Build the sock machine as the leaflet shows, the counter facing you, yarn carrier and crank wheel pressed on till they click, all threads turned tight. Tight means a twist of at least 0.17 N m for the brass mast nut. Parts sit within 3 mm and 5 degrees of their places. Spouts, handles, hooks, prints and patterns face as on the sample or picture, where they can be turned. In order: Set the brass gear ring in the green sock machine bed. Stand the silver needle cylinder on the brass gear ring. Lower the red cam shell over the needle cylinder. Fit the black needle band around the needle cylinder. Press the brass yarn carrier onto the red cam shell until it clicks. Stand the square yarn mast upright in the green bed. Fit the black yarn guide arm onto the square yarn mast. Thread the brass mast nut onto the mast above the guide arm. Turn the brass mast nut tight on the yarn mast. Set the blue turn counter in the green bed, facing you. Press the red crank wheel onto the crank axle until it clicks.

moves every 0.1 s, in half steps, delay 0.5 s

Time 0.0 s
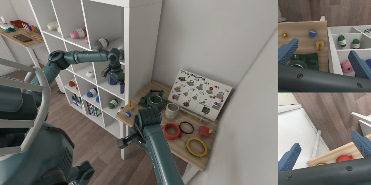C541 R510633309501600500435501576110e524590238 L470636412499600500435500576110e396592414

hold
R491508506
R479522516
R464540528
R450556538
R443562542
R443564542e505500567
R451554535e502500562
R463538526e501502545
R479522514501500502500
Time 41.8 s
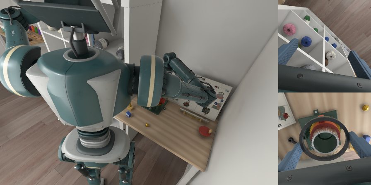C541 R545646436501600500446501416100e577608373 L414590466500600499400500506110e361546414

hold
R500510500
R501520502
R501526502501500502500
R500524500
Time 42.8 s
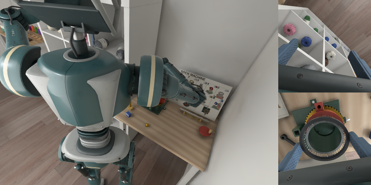C541 R541658440500600501446501416100e575612373 L414590466500600499400500506110e361546414

R500520500
R500518500
R500518500
R500518500
R500516500
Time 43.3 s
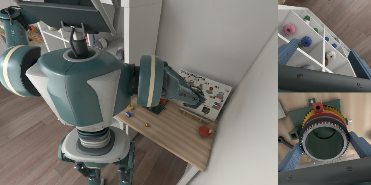C541 R541664440500600501446501416100e574614372 L414590466500600499400500506110e361546414

R499512498500500500500
hold
hold
R500506500
R500500500500500500510
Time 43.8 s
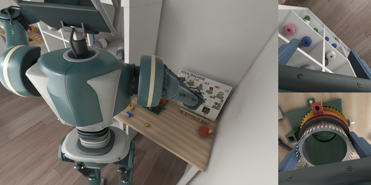C541 R541668440500600501446501416100e573615372 L414590466500600500400500506110e361546414

hold
hold
hold
R502494499
R502474501
R501454502
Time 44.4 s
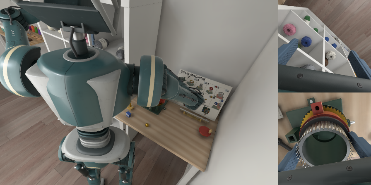C541 R541668440500600501446501416109e573615372 L414590466500600499400500506110e361546414

R500442500
R494440500
R470444495
R440454491e492490531
R407468485498500499500e483488546
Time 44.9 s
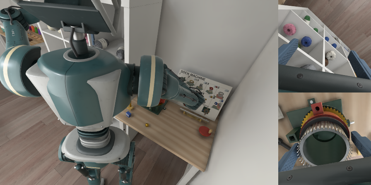C541 R542664440500600501446501416110e574614372 L414590466500600499400500506110e361546414

R387486480498500499460e473490555
R385514478499500498460e457510550
R387536480500502500460e449524544
R394556480498502501460e446528537
R407564483500500500460e444532525
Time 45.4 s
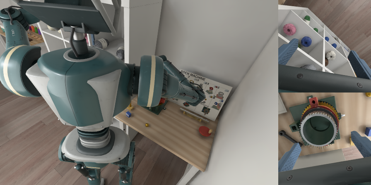C541 R532650439501600501445502416110e573610379 L414590466500600499400500506110e361546414

R428558486500500500460
R452544490501500502460
R476524494
hold
R500500500500500500500
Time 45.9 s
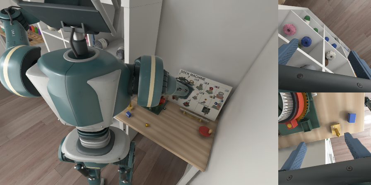C541 R502658434502600500445501417074e559616391 L414590466500600499400500506110e361546414

hold
hold
R498520501
R498540501
R500548500
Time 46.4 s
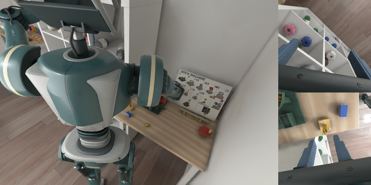C541 R493666432501600501445501417030e555619391 L414590466500600499400500506110e361546414

R500548500
R500546500
R500542500
R500524500
hold
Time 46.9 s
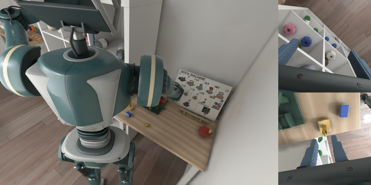C541 R493672432501600501445501417030e554621390 L414590466500600499400500506110e361546414

hold
R500500500501500502470
hold
hold
hold
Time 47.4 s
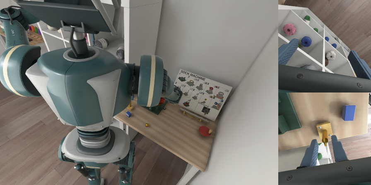C541 R493681432501600501445501417030e553624388 L414590466500600499400500506110e361546414

hold
hold
hold
hold
R500478500
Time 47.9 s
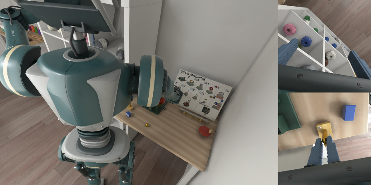C541 R493681432500600501445501417004e553624388 L414590466500600499400500506110e361546414

R505458497498500499500
R534448487487494491500
R568448476477486483500
R598450471473482482500e549450506
R612450471475482484500e569424505
R614444470484492488500e579416488
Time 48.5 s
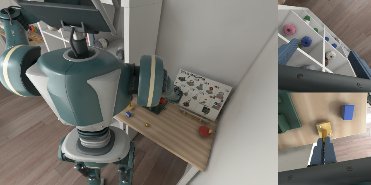C541 R493677432501600500445501417004e554622389 L414590466500600499400500506110e361546414

R612440471492502494500
R610444480499510502500
R613450491504514507500
R608466517518514512500
R600480542529512517500
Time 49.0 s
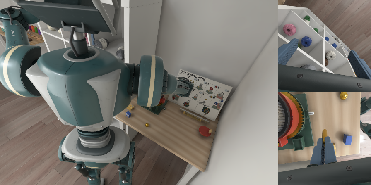C541 R518663424516597482454491411004e569607389 L414590466500600499400500506110e361546414

R579492550527508516500
R554498542519504510500
R527502524511502503500
hold
hold
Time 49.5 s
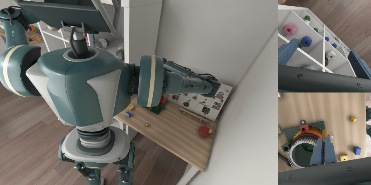C541 R547651425505600492446496416004e587591368 L414590466500600499400500506110e361546414

hold
hold
hold
R500502500
R498506501500498500500
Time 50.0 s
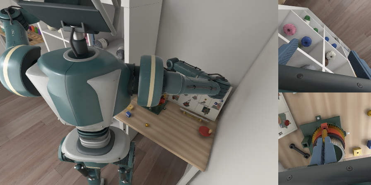C541 R555651430501600501444501417004e588588364 L414590466500600499400500506110e361546414

R498510501
R501510502
R502510499
R500510500
R500512500
R500514500
R500518500
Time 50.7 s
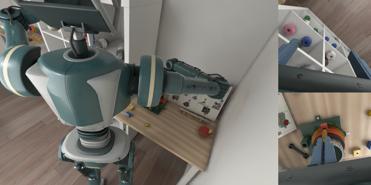C541 R554653431501600501445501416004e588589365 L414590466500600499400500506110e361546414

R499520498
R498522499
R498524499
R500528500
R500532500499500502500
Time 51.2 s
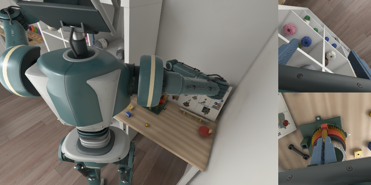C541 R555654431501600501445502416004e588589365 L414590466500600500400500506110e361546414

R499536498
R499540498
R499544498
R498546499
R503504503500500500500 L503502505
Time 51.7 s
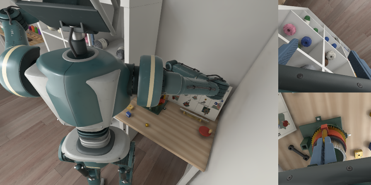C541 R555655431502600501445502416004e588590365 L413590466500600500400500506110e361546414

hold
hold
hold
hold
hold
